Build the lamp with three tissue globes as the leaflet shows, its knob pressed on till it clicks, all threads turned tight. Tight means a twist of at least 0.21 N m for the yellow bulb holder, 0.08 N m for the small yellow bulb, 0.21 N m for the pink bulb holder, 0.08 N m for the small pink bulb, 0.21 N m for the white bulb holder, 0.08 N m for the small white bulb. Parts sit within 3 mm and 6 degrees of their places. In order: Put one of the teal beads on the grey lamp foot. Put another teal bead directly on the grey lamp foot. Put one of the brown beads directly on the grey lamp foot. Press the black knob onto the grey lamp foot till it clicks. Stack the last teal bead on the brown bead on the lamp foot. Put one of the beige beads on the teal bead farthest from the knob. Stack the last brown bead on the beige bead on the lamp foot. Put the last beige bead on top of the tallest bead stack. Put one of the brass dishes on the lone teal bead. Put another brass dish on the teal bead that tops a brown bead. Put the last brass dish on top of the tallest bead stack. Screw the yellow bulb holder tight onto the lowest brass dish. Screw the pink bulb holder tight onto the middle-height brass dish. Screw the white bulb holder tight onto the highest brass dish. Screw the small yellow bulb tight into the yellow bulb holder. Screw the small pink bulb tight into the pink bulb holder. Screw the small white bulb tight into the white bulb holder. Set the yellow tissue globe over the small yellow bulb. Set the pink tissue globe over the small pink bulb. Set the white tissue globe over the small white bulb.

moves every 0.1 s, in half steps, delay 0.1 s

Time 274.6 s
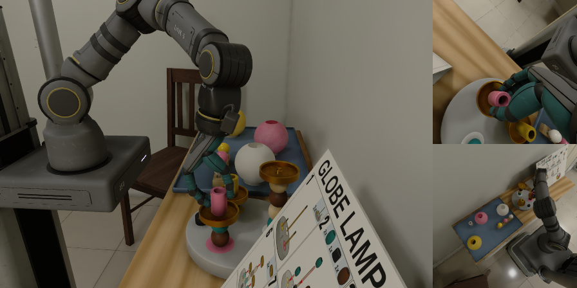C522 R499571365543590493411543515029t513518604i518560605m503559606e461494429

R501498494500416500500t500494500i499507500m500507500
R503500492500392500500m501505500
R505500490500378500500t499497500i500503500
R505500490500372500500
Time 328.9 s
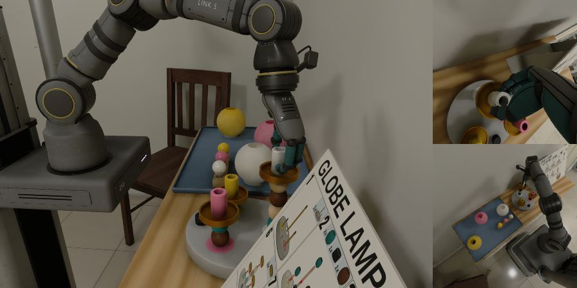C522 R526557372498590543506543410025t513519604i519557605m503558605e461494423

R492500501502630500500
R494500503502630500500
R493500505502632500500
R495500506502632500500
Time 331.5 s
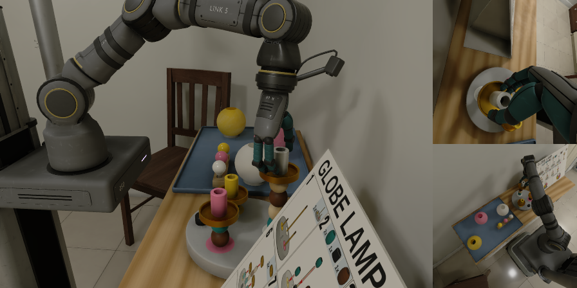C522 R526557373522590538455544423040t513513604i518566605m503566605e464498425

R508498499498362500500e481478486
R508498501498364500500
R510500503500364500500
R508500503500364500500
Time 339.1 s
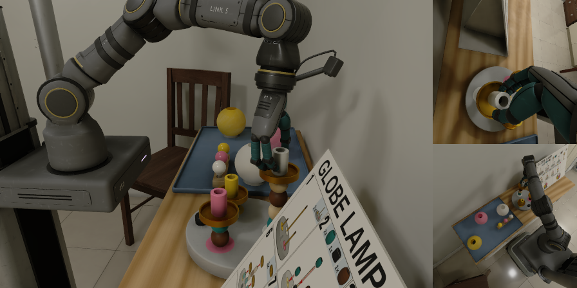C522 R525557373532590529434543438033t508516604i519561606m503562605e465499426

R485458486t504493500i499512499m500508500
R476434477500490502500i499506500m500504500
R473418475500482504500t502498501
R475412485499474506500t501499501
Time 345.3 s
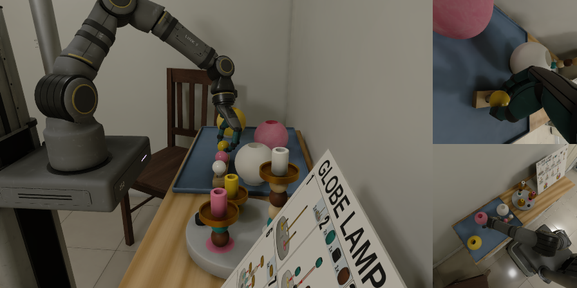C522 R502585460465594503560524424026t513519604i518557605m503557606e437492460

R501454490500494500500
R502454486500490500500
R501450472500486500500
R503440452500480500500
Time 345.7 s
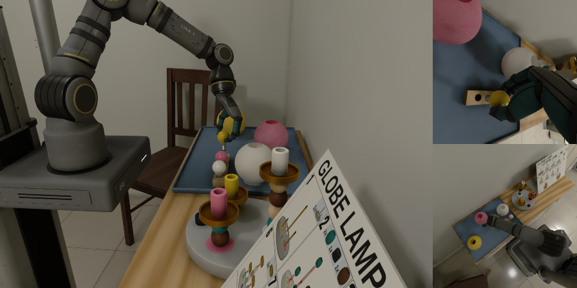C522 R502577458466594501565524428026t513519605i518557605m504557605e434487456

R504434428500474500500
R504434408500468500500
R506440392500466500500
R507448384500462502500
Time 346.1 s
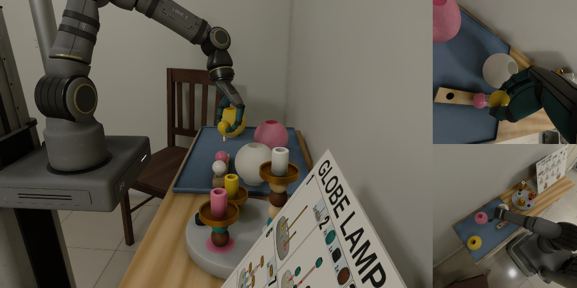C522 R503565443466594495577524441026t513519605i518557605m504557605e429480442

R505456380500460502500
R505462378498460500500
R505470376498462500500
R506476374498462500500
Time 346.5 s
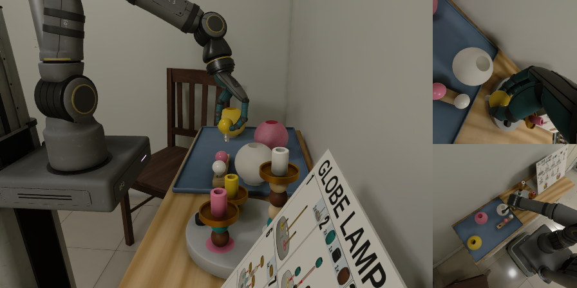C522 R504558421468594486589524461026t513519605i518557605m504557605e424476426

R505484378500464500500
R505492380500466500500
R506502394500472500500
R505510414498478500500
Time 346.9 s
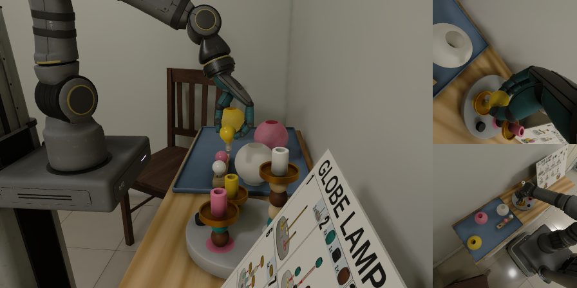C522 R505556400472594481595525480026t513519605i518557605m504557605e421476419

R505520440498484500500
R504532464e533506544
R502534482500494500500e532506542
R503522492
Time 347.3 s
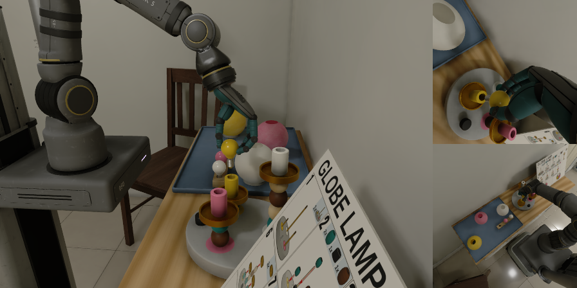C522 R506560392473594478596525487026t513519605i518557605m504557605e424476423

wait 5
R500500500
hold
R500500500
Rt502514496m500495498
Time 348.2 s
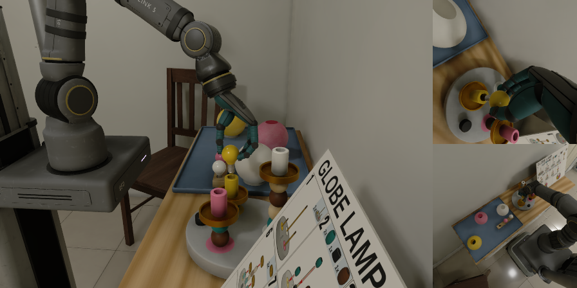C522 R506562392474594478596524488026t513519605i518557605m504557605e427476427

hold
hold
hold
R502502500502500502500
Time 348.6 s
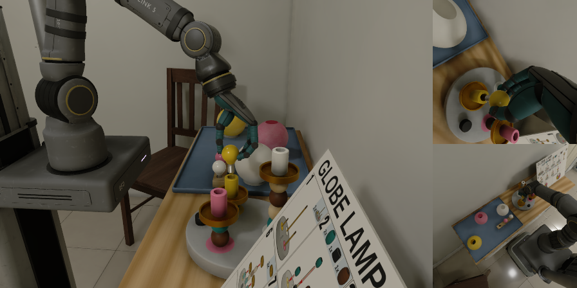C522 R506562392474594478596524488026t514519604i518557605m503557605e427476427

R502502500502500504500
R504502498504500504500
R504502498504500504500
R504506498
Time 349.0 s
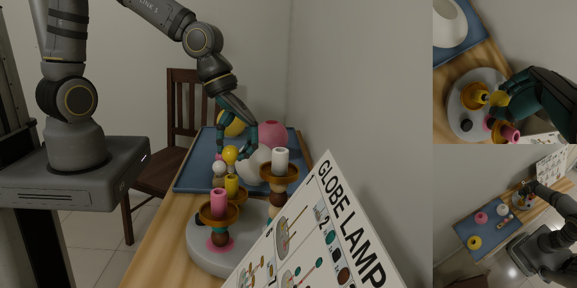C522 R506563392472594479596527488026t514519604i518557605m503557605e429477428

R502508500
R500512500
R500514498500500502500
R500516498
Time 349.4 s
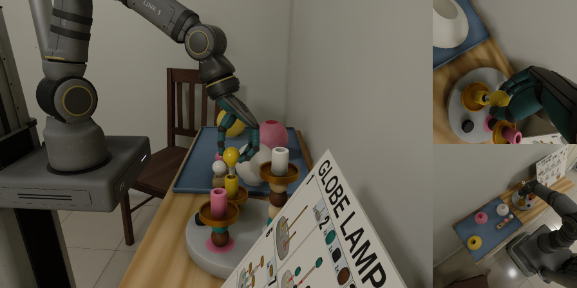C522 R506564392471593480595528489026t514519604i518557605m503557605e431478429

R502518498t500514497
R500520500
R500516498
R500508498500504500500
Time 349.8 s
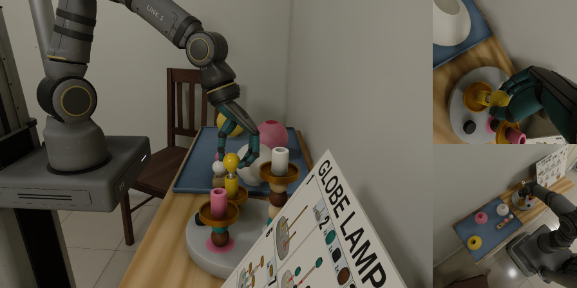C522 R506568392470593480595528489026t514519604i518557605m503557605e433478431

R502502498500520498500
R502502496500540500500
R503502494500566500500
R503502492500586500500
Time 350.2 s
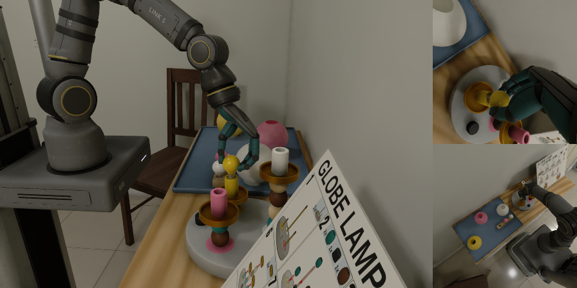C522 R506568392468593483594528479026t513518604i518557605m503557605e435479433

R501500492500598500500
R501500492500600500500
R499500492500602500500e558558563
R499500492500602500500
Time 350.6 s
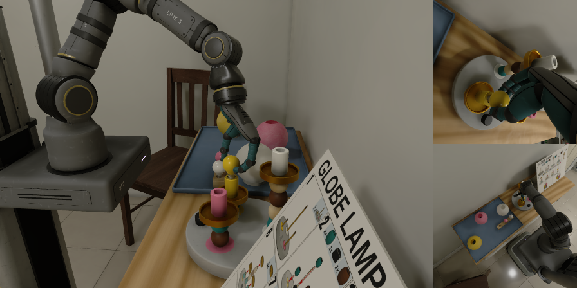C522 R506568391464593506563529428026t513518604i518556605m503557605e445488447

R499500494498602500500
R497500494500600500500
R497502494500600500500
R495500493500600500500
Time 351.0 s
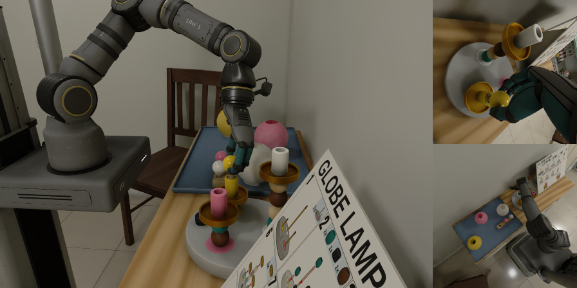C522 R506568391473593523515528405026t513518604i518557605m503557605e453496451

R494500495500600500500
R494500497500600500500
R494502497500600500500e538534482
R494502499500600500500
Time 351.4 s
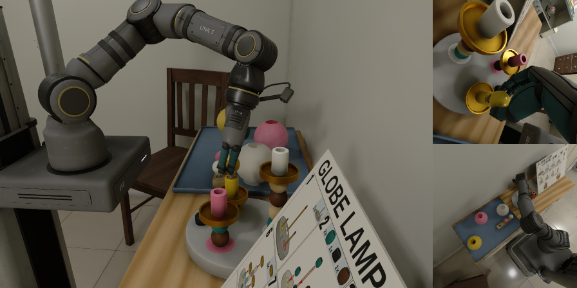C522 R506568391492593535457528414026t513518604i518557605m503557605e461503450

R494502499500600500500
R494500499502600500500
R496500502502592500500
R496500502502580500500e514512485
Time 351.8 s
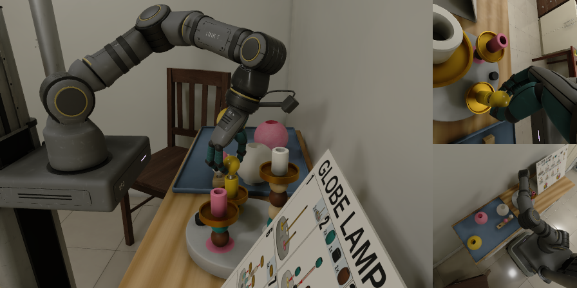C522 R505568391514593533415528455026t512518604i518557605m503557605e466507446

R498500502500552500500
Rt503514497i499491497
hold
R500500498
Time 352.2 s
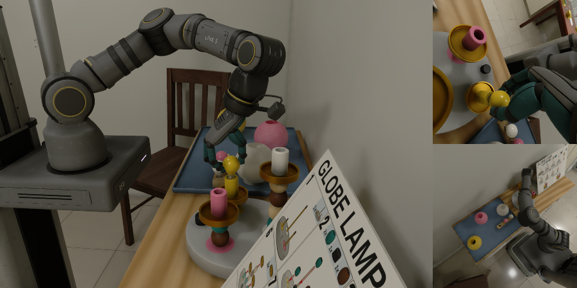C522 R505568391525593526405528489026t513518604i518557605m503557605e468508444

hold
Rt502511498i499493498m500497499
Rt501504500i500498500m500499500
Rt500499500i500501500m500501500
Rt500499500i500501500m500501500
R500500498500496500500t500498500i500502500m500502500
R502500498498478498500t500498500i500502500m500502500
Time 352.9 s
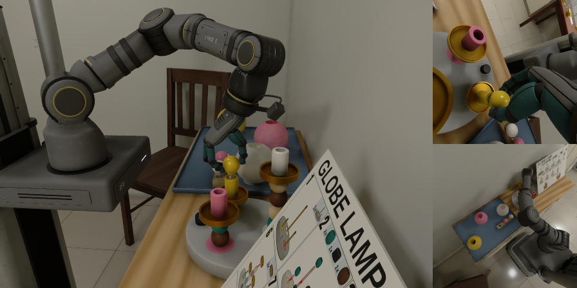C522 R505568391525593526405528489030t513516605i517559605m503559605e468508444

R502500498498454498500t500495500i500506500m500507500
R504500498497424494500t500495500i500508500m500508500
R506500499495402491500
R508498499495388489500
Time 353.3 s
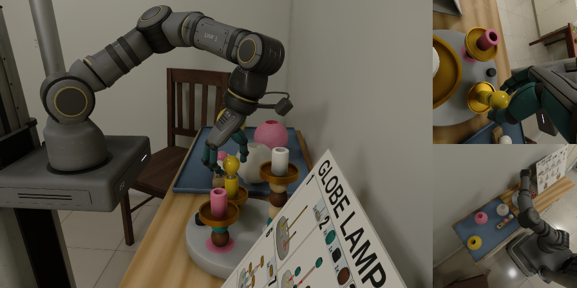C522 R505568391516593533418531452042t513512605i517566605m503567605e465506447

R506498499497382490500e457468529
R506498499499382490500
R506500501501382490500
R506500501503382490500
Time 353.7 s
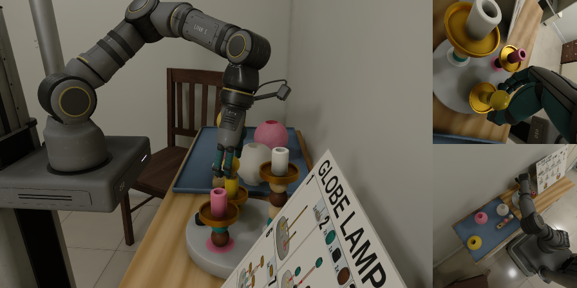C522 R506568391496593537473535410044t513511605i517567605m503568605e456499451

R506500503505382490500
R506500503507382493500
R506500503509384495500
R504500502510384497500e463452434
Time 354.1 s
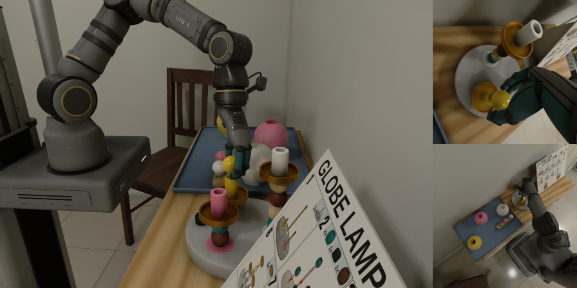C522 R506569392475592530541538417044t513511605i517567605m503568605e447488444

R504498504512382497500
R504498504512382499500
R504498504510382501500
R504498504508382501500
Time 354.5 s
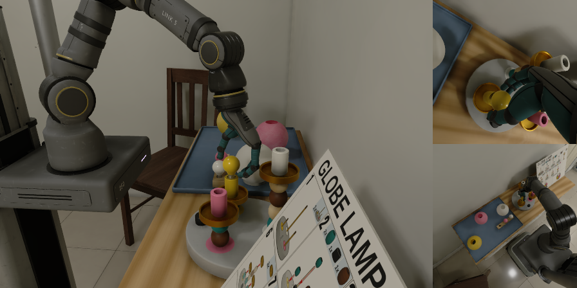C522 R506568392459591512585542468044t513511605i517567605m503568605e443482432

R499498506506380503500e506500466
R499498506504380502500
R497500508502380502500
R495500506500380500500
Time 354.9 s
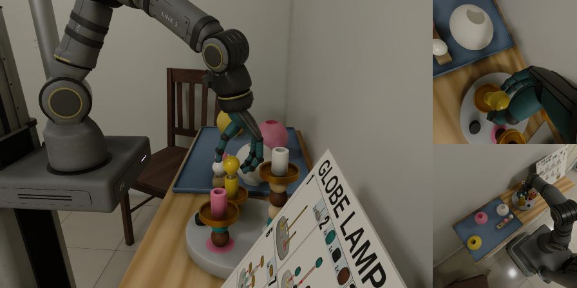C522 R506568393460590483583544535044t513511605i517567605m503568605e444482426

R493500505500378500500
R492500503500378500500
R492500501500378502500
R492500499500378502500e511504495
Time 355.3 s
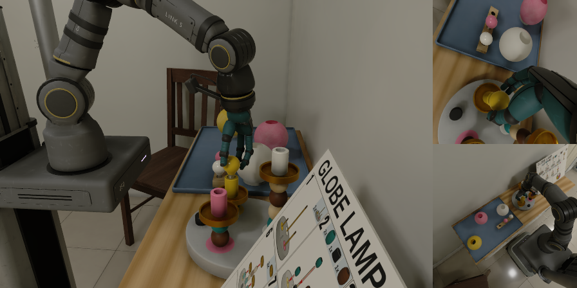C522 R506568393483590460537544582044t513511605i517567605m503568605e445483423

R492500499500378502500
R492500499502380500500
R494500495502382500500
R495498493500390500500
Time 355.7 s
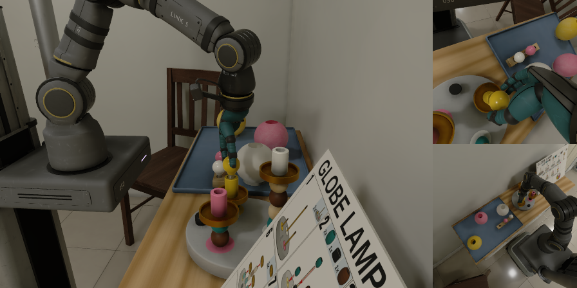C522 R505568392514590459471544585044t513511605i517567605m503568605e445483422

R496500496500404500500
R496500498500438500500
R498500498500470500500
hold
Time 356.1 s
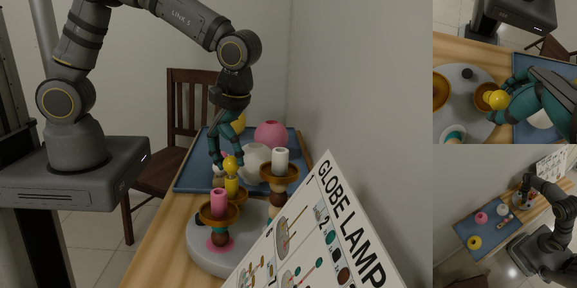C522 R505568392531590469437544564044t513511605i517567605m503568605e445483421

hold
hold
Rt500506500i500495500m500495500
R502498500
Ri500495500m500495500
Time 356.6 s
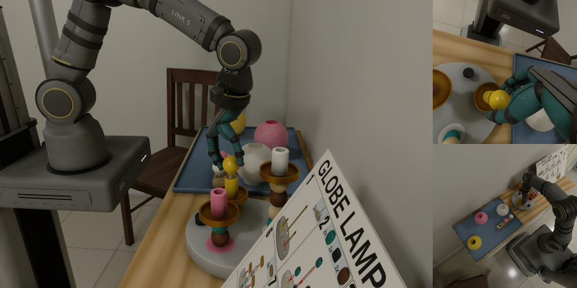C522 R505568392531590469437544564037t513515605i517564605m503564605e445483421

Rt500505500i500495500m500495500
Rt500504500i500495500m500495500
Rt500504500i500495500m500495500
R500500498t499500500i501500500m500495500
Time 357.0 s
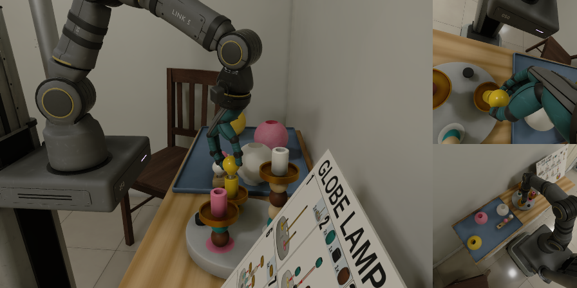C522 R505568392531590469437544564028t513518605i518559606m503558605e445483421

Rm500495500
Rt500505499i500496499m500499499
R500500498500504500500t501511498i499493499m500498499
R502500500500526500500t501512498i499493499
R504500500500554500500i500493499m500497499
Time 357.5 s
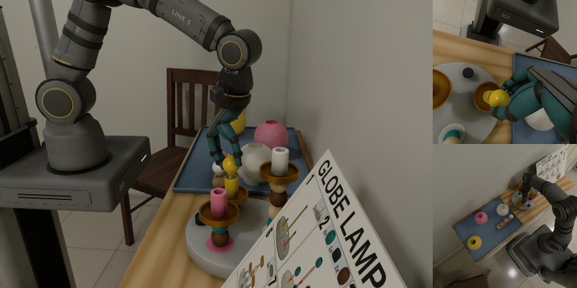C522 R505568392530590468440544567026t513520605i518559606m503557605e445483421

R506500503500590500500m501496499
R508500503500616500500i500492498e507504509
R510500501500630500500e505504513
R510500499500636500500t502512497i499492498e501502512
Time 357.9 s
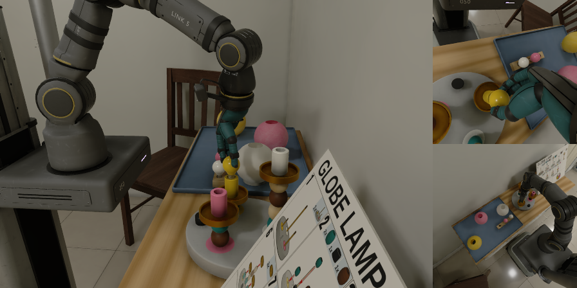C522 R506568392504590456492544589026t512519605i519558605m504557605e446483423

R508500497500636500500t502514497i499492498e497498510
R509500495502638498500t502515496i499491498m500495498e495496511
R507500493500638498500
R507500493500638498500
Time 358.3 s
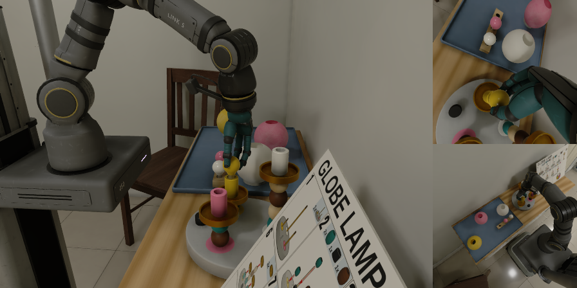C522 R506568392470590468562544565025t512520605i518558605m504557605e445483425

R505500490500636500500
R503500490500636500500
R501500490500638498500e495500532
R499500490500638498500e498504538
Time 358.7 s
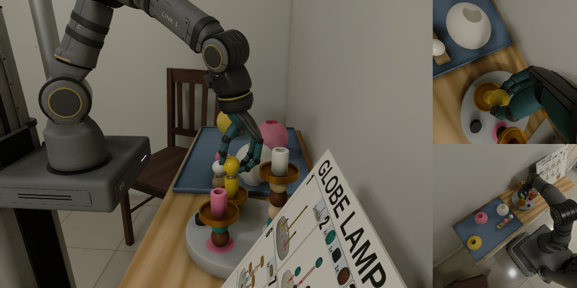C522 R506568392456590501590544497025t512520605i518558606m504557605e444482428

R497500492500638498500e503508547
R497500492500638500500e510516551
R495500493500638500500t503514496e518522558
R495500493500638500500
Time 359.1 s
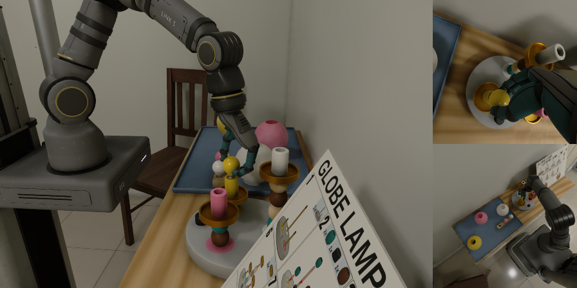C522 R506569391473590534556544430025t513520604i518558606m504557605e445485437

R492498495500638500500
R492498497500636500500
R492498499500636500500e534552558
R494500501500638500500
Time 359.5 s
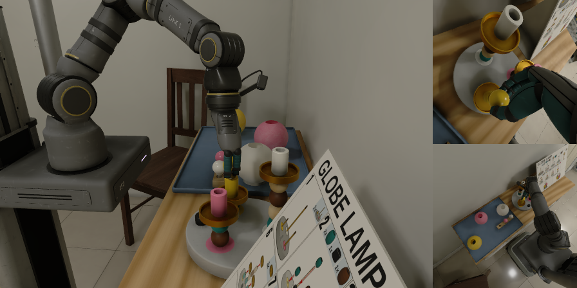C522 R505569391503590544494544410025t513520604i518558606m504557605e449489445

R494500503500638500500
R493498505500638500500
R495498506502638500500
R497500506502636500500
